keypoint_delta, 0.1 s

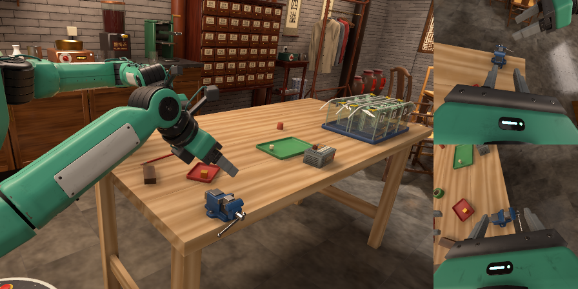R 23 280 611, 59 67 45, 59 3 -81, 80. L -68 274 759, 52 57 -64, -77 0 -64, 36. Camera 448, 2 37 93, 100 -6 0

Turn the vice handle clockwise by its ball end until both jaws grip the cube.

R484492494498500502499501502 L500500500500500500500500500
